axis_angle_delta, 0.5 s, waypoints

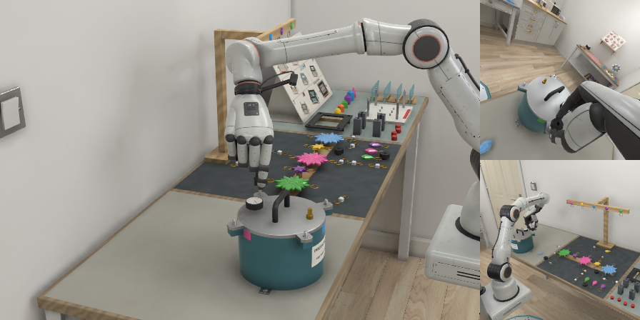R 554 319 183, 0 0 -100, -49 87 0, 13, tips 21 41 177, 22 88 178, 9 63 89, -15 60 80, -31 59 72. Base. Camera -49 1576 790, 43 -82 -37, -89 -45 -3

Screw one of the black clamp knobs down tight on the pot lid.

position: 0.0 0.0 -1.1; rotation: -0.17 0.22 0.96 0.4; gripper: 0.0; thumb: 0.1 1.9 -0.5; index: 0.3 -1.8 -0.5; middle: 0.0 -0.1 0.1; ring: 0.0 0.0 0.0; little: 0.1 0.0 0.0
base: 0.0 0.0 0.0
